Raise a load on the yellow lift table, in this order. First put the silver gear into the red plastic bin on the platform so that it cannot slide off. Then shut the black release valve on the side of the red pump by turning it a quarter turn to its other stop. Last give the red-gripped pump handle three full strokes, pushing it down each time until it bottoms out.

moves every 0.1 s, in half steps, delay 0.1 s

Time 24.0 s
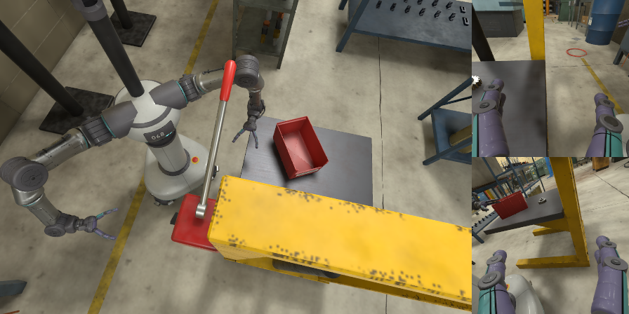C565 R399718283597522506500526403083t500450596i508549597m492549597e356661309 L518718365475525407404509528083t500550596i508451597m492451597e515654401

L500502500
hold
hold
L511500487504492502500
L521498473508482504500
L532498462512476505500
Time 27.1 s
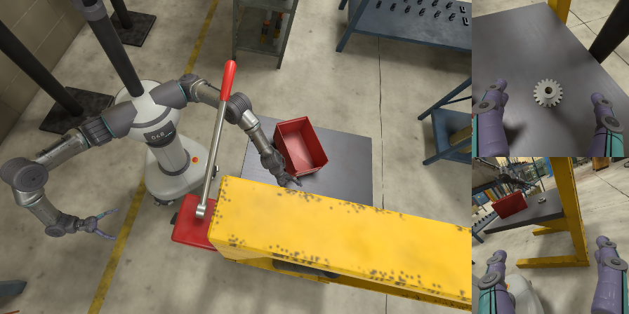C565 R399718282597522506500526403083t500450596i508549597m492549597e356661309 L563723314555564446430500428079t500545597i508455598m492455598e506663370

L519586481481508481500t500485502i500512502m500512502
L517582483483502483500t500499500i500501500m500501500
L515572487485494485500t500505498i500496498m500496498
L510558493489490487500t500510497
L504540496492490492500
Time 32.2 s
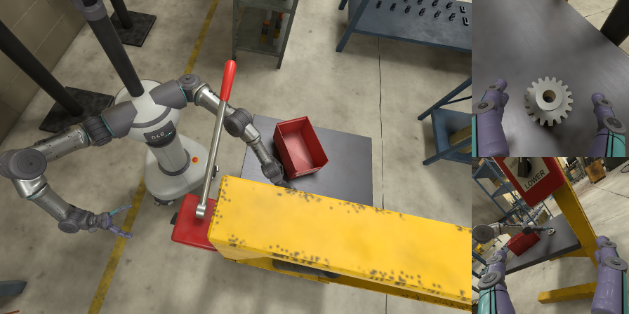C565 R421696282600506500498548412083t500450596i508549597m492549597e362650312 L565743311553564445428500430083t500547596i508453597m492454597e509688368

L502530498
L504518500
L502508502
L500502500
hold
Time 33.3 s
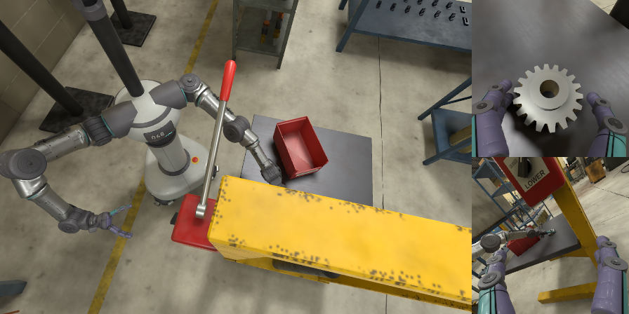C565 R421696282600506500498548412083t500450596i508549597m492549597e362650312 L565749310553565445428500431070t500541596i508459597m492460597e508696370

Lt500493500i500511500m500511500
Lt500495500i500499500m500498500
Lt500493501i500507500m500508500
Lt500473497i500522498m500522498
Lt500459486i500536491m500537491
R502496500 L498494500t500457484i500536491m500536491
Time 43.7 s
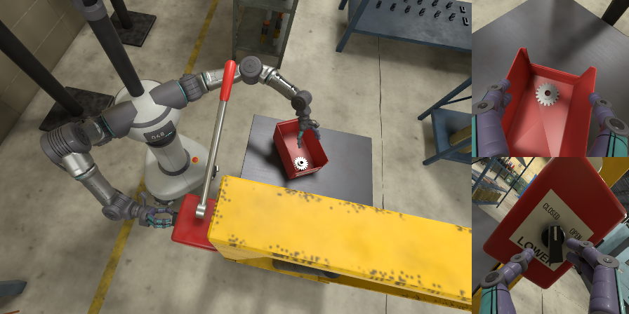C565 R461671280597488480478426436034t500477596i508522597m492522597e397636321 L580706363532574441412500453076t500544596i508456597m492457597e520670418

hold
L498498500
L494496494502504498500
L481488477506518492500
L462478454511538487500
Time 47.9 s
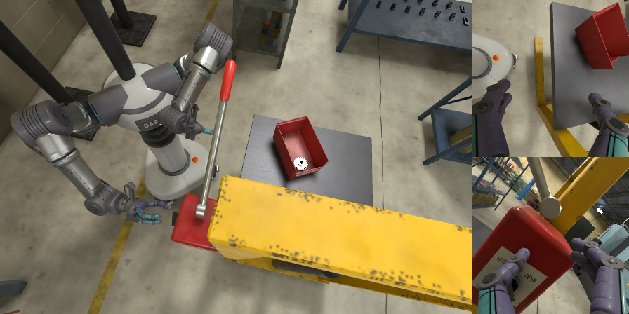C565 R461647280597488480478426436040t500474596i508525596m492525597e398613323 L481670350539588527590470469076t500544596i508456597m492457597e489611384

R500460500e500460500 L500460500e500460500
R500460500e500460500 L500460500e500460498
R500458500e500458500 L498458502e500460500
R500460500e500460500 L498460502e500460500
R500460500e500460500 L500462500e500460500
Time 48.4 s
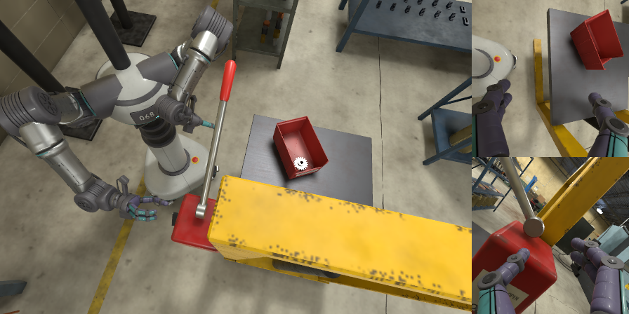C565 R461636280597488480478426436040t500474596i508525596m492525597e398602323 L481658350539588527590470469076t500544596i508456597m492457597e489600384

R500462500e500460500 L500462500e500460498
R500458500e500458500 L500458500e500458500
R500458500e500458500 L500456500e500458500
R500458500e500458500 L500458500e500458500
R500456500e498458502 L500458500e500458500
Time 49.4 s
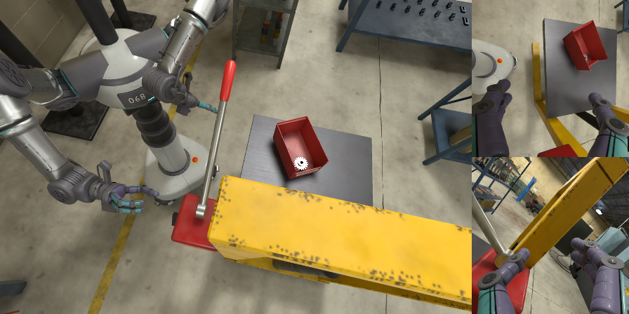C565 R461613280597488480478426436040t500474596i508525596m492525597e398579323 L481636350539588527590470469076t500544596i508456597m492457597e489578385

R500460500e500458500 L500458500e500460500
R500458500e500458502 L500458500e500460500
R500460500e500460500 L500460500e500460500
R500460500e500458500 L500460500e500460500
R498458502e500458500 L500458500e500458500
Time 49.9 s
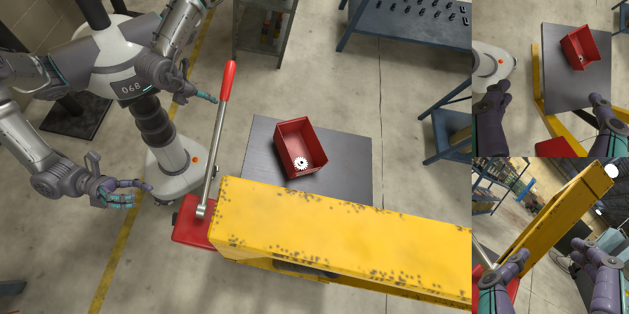C565 R461602280597488480478426436040t500474596i508525596m492525597e398568323 L481625350539588527590470469076t500544596i508456597m492457597e489567384

R498458502e500458500 L500458500e500458500
R500460500e500460500 L500460502e500458500
R500458500e500460500 L500460502e500460500
R500458500e498458502 L500458500e500460500
R500460500e500460500 L498458500e500460500
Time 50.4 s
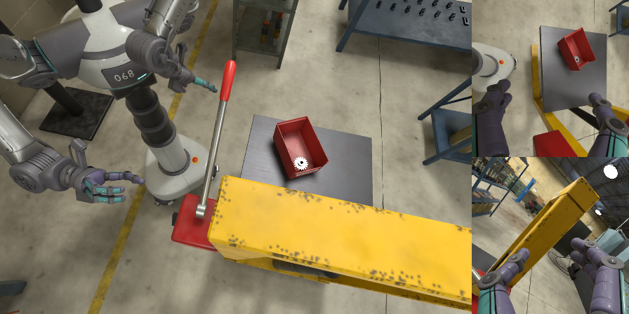C565 R461591280597488480478426436040t500474596i508525596m492525597e398557323 L481614350539588527590470469076t500544596i508456597m492457597e489556384

R500462500e500460500 L498462500e500460498
R500460500e500458500 L500460500e500460500
R500458500e500458500 L500460500e500460500
R500460502e500460500 L500460502e500460500
R500464502e500462498 L500464502e500462498
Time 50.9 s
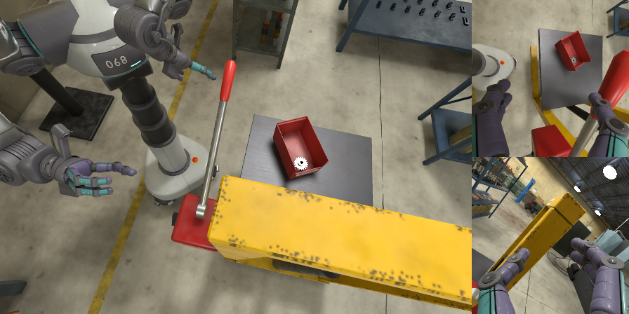C565 R461580280597488480478426436040t500474596i508525596m492525597e398546322 L481603350539588527590470469076t500544596i508456597m492457597e489545384

R500470500e502464494 L500470500e502462496
R500478500e502472496 L500478500e500472496
R500484500e500484500 L500486500e500482498
Re500492502 L500490500e500492500
hold
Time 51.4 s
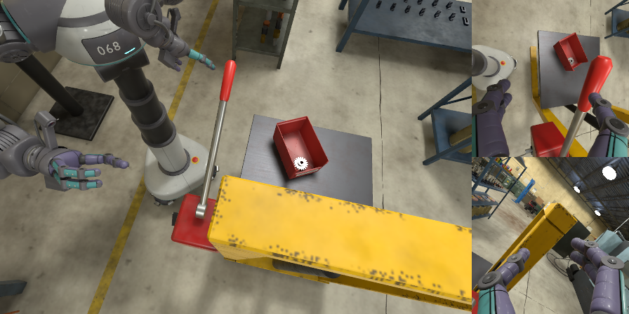C565 R461573280597488480478426436040t500474596i508525596m492525597e398538322 L481596350539588527590470469076t500544596i508456597m492457597e489536384

hold
hold
L524496495t500498500m500501500
L553498489t500495500i500503500m500504500
R500498500 L575516492500502500500t500495500i500507500m500508500
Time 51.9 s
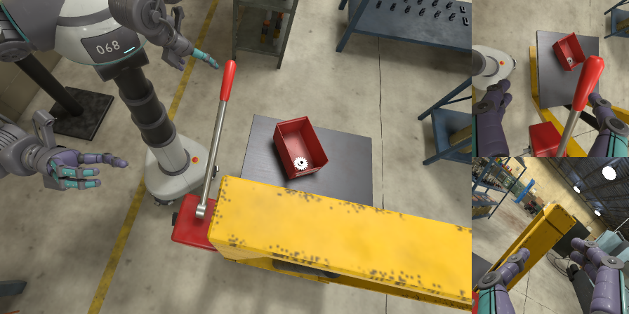C565 R461573280597488480478426436040t500474596i508525596m492525597e398538322 L485595349539588527590470469075t500543596i508456597m492457597e490536384

L580538500i500510500m500504500
L567562512t500498500i500503500m500504500
L551582521t500498500i500503500m500504500
L530592530490500501500i500502500e540534504
L514596533478500503500t500497500e541534514
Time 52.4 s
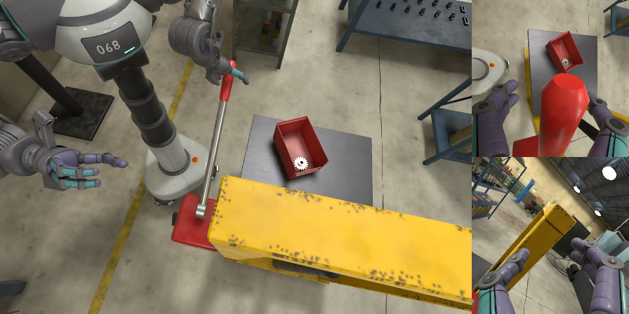C565 R461573280597488480478426436040t500474596i508525596m492525597e398538322 L502611352539589526590470469062t500538596i508464597m492465597e500543385

L506600530474500505500t500501500i500499500m500500499e538536510
L503602526472500506500t500489500i500507500m500508500e534544500
L501602518472500506500t500475497i500518498m500519498e532552492
L499604510472500506500t500465491i500527495m500527495e533568484
L496604502472500506500t500506500i500496500m500494500e533580482
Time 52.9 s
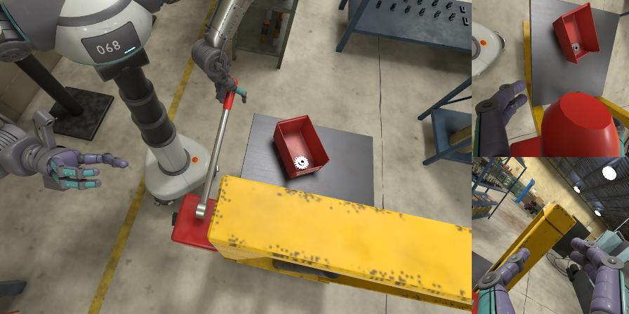C565 R461573280597488480478426436040t500474596i508525596m492525597e398538322 L504638358534594503592467477036t500523596i508475597m492477596e510554387

L494604496472500506500t500520501e531592486
L493598490472500504500t500529502e525598491
L493588486476500503500t500519498
L493572484480500501500t500511498
L495552486484500501500t500505499m500499500
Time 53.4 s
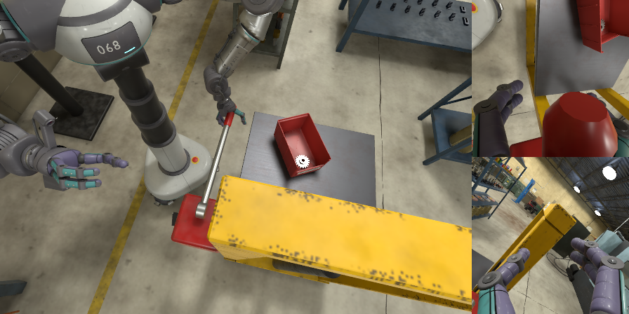C565 R461573280597488480478426436040t500474596i508525596m492525597e398538322 L503664355528594481594469484062t500541595i508468597m492467597e518577384

L496528492t500500501i500499499
Lt500497501
L496508498t500494502
Lt500492501
L498502500500498496500t500492501
L500474508508498494500t500492501
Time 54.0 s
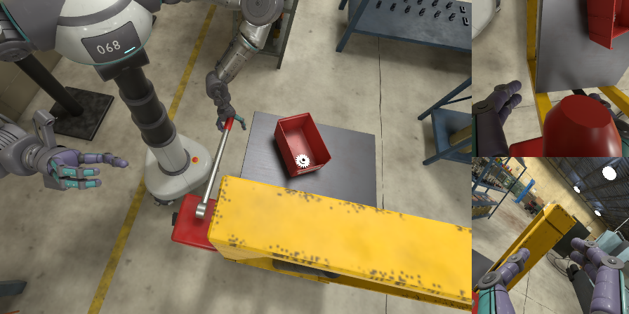C565 R461573280597488480478426436040t500474596i508525596m492525597e398538322 L503668354526593476594470485063t500541595i508467596m492467597e518583384

L501438516517500491500t500493501
L501410518523500489500t500494501
L501396514529500490500t500495501e474402503
L500392508529500490500e466402506
L498390500529500490500e460410508
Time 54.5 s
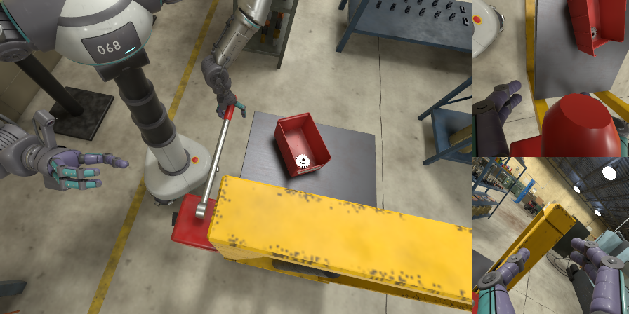C565 R461573280597488480478426436040t500474596i508525596m492525597e398538322 L504651357530595492593469480055t500533596i508467596m492467597e515566385

L496390492531500490500e456422508
L495392486531500490500t500499500e456436506
L493394480528500492500t500500499e458450498
L491400473527500491500t500501500e460460490
L489416473522500493500t500501500e465474484
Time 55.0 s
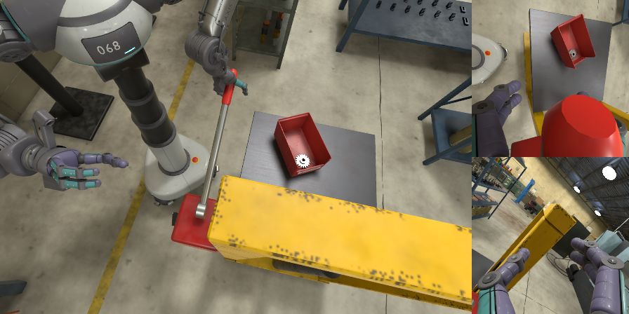C565 R461572280597488480478426436040t500474596i508525596m492525597e398538322 L504622355537592517591469472053t500531596i508467596m492467597e505547387

L491440481518500495500t500501500
L496484498504500498500t500501500
L501528512490500501500
L507562522482500503500t500501500
L507582526478500505500
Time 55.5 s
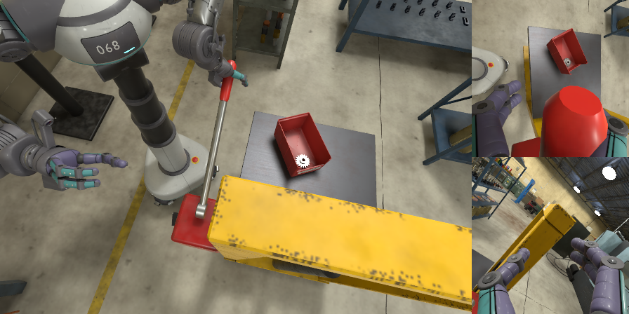C565 R461572280597488480478426436040t500474596i508525596m492525597e398538322 L503614353539589523590469470055t500533596i508467596m492467597e502544386

L505592526476500507500e534536500
L501596520474500507500e536546492
L499598514474500505500e533556484
L500600508474500505500e535570482
L496600500472500506500
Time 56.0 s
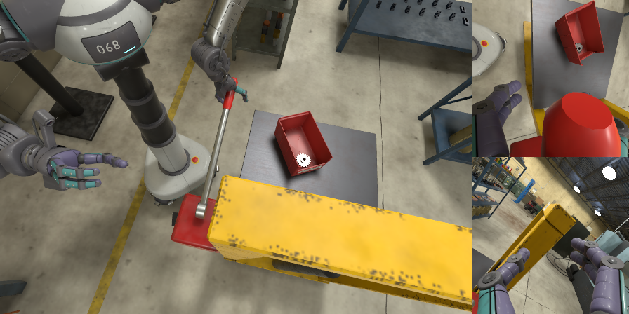C565 R461573280597488480478426436040t500474596i508525596m492525597e398538322 L504637358534594504592468477056t500534596i508467596m492467597e509554385

L494598494472500504500
L495594490474500503500
L495586484478500503500
L493568484482500501500
L495550488486500501500
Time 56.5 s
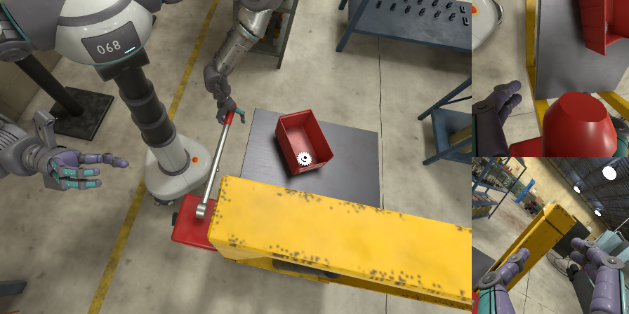C565 R461573280597488480478426436040t500474596i508525596m492525597e398538322 L503662355528594482594469484056t500534596i508467596m492467597e517576382

L496528492492500500500
hold
hold
hold
L500474508508500494500
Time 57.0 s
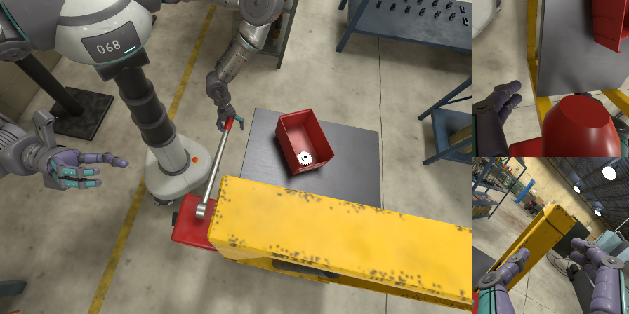C565 R461572280597488480478426436040t500474596i508525596m492525597e398538322 L503668354526593476594470486057t500535596i508467596m492467597e517582382

L501436516519500491500t500498501e494440502
L501410518525500489500
L501398514527500489500
L500392508529500490500
L498390502531500488500e454406508
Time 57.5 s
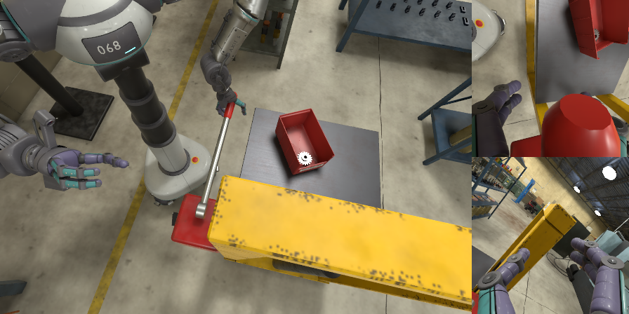C565 R461573280597488480478426436040t500474596i508525596m492525597e398538322 L504648357531595494593469479056t500534596i508467596m492467597e514564383

L496392492531500488500e455424512
L495392486529500490500e457440510
L493394480528500492500t500499500e460452504
L491400473528500492500e460464494
L489416473524500493500t500499499
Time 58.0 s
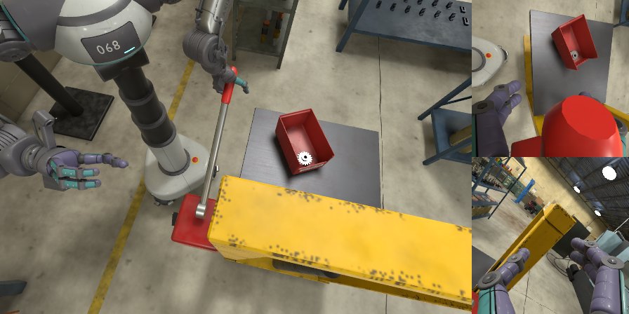C565 R461573280597488480478426436040t500474596i508525596m492525597e398538322 L503619354537591519591469471056t500534597i508467596m492467597e503545386

L491440479516500495500
L496486498504500498500
L503530514492500502500t500501500
L507562522482500503500
L507580526476500505500e530524506
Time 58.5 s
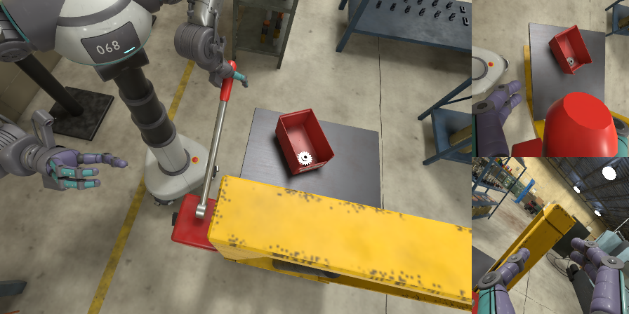C565 R461572280597488480478426436040t500474596i508525596m492525597e398538322 L503615353538589524590469470055t500533596i508467596m492467597e499542385

L503592524474500505500e532534498
L501598520474500505500e531542486
L501598514474500507500e531552478
L498598508474500507500e537568478
L496600502474500505500e539586480
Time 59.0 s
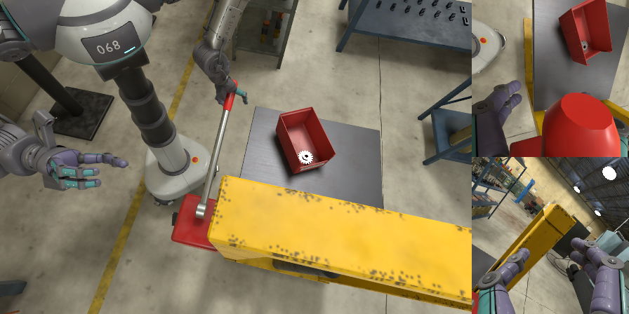C565 R461572280597488480478426436040t500474596i508525596m492525597e398538322 L504642358533594499592468478056t500534596i508467596m492467597e509556382

L496600494472500504500e539598488
L495594488474500505500e532600494
L493584484476500503500
L495568484480500501500t500500501
L495550488486500499500
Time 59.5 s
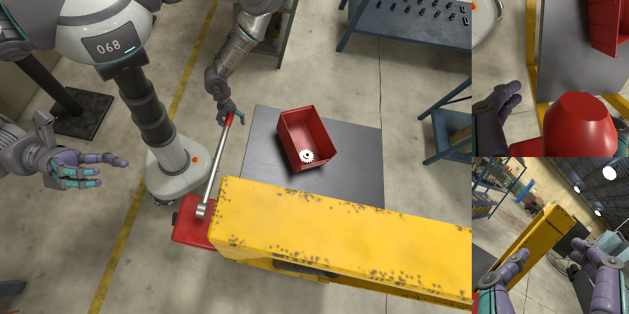C565 R461572280597488480478426436040t500474596i508525596m492525597e398538322 L503664355528594480594469485056t500534596i508467596m492467597e516576381

L494528492492500498500
L496512498
Lt500498500
hold
L498504500500500496500t500499500i500498500m500498500
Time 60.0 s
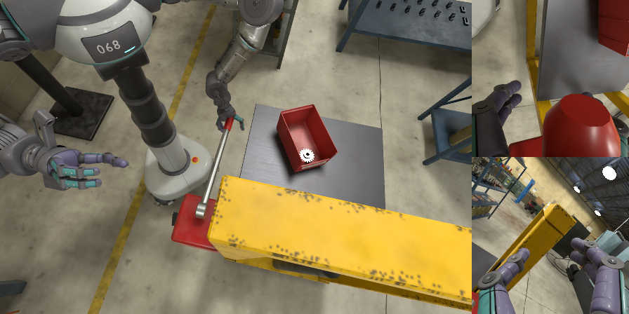C565 R461573280597488480478426436040t500474596i508525596m492525597e398538322 L503668354527593476594469486058t500536596i508467596m492467597e517582381

L500476508508500494500t500504500i500494500m500494500
L501444516517500491500t500509500i500491500m500491500
L501418516523500491500t500512499i500490500m500490500
L501406514527500491500t500511499e468404496
L499402510527500489500i500496500e458402502
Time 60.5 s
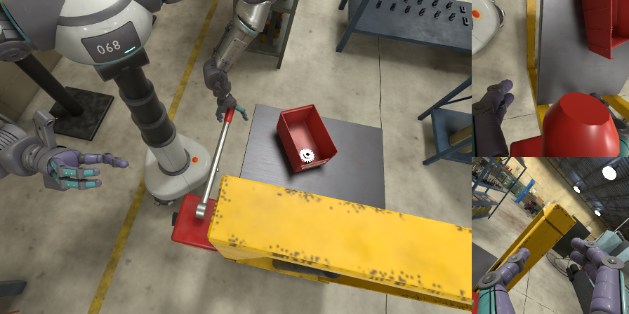C565 R461573280597488480478426436040t500474596i508525596m492525597e398538322 L504655357529595488593469482077t500545596i508457597m492457597e515570381

L500400504527500489500t500502500e450408505
L498400496527500489500e449420511
L497400490527500489500t500498501e455436514
L495400484528500492500t500498501e461450512
L493400478527500491500t500497501e464462506
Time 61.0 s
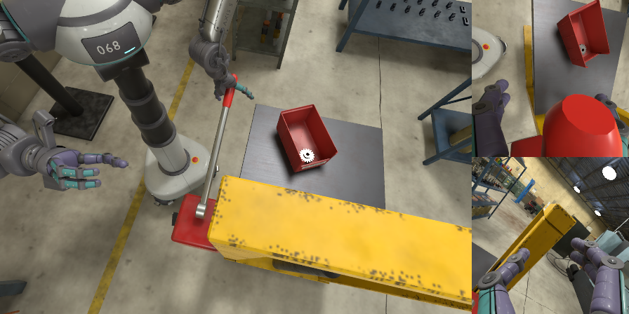C565 R461572280597488480478426436040t500474596i508525596m492525597e398538322 L504628356535593511591468474083t500550595i508455597m492455597e503547385

L485402473522500493500e464470500
L477404473518500495500t500497501e464474498
L467406474510500497500e464472500
L455412476e462472502
L437434487e458474500
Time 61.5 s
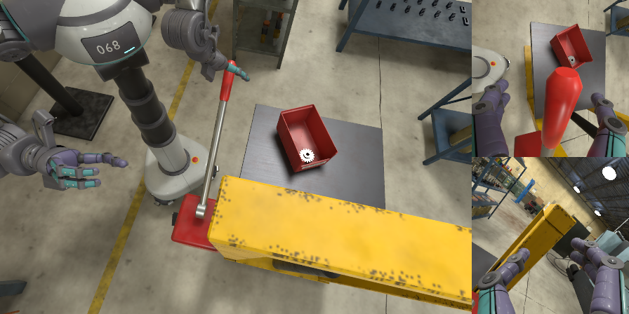C565 R461572280597488480478426436040t500474596i508525596m492525597e398538322 L498602349539589526590470469080t500546596i508455597m492455597e494538386

L420458500e456478498
L413480511
L415496519
L429504516
L447504511
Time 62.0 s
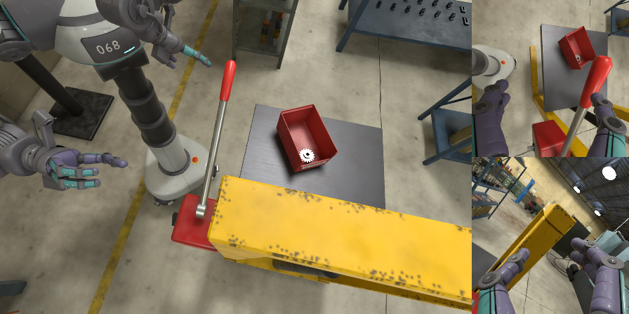C565 R461572280597488480478426436040t500474596i508525596m492525597e398538322 L477595351539588526590469469080t500546596i508455597m492455597e482532385

L472502506
L490500503502500500500
hold
hold
hold
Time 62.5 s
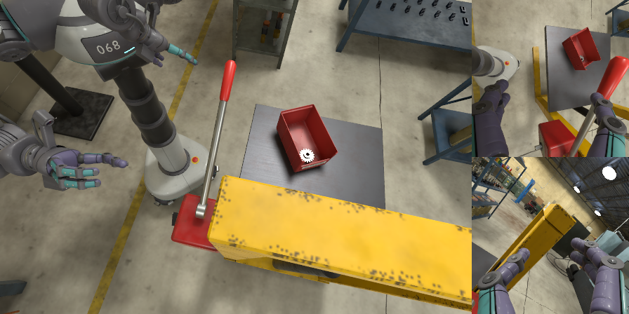C565 R461572280597488480478426436040t500474596i508525596m492525597e398538322 L471595352539588526590469469080t500546596i508455597m492455597e478531384

hold
hold
hold
hold
hold
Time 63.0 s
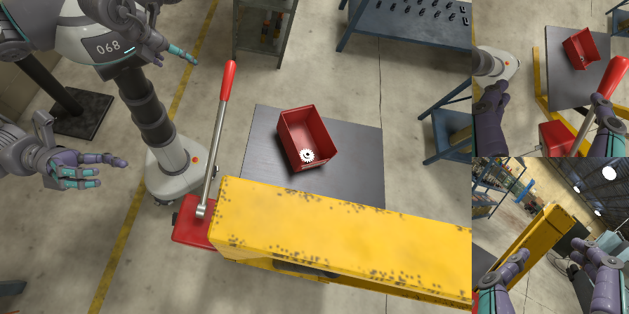C565 R461572280597488480478426436040t500474596i508525596m492525597e398538322 L471595352539588526590469469080t500546596i508455597m492455597e478532384

hold
hold
hold
hold
hold
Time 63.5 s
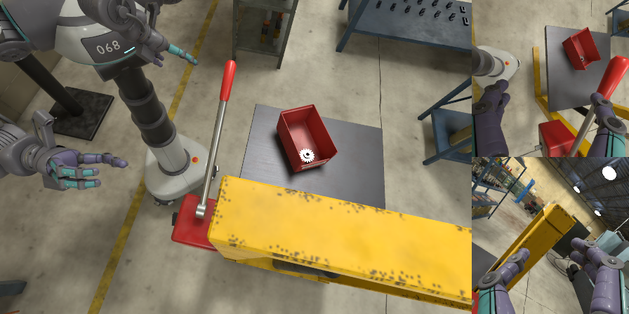C565 R461572280597488480478426436040t500474596i508525596m492525597e398538322 L471595352539588526590469469080t500546596i508455597m492455597e478532384

done
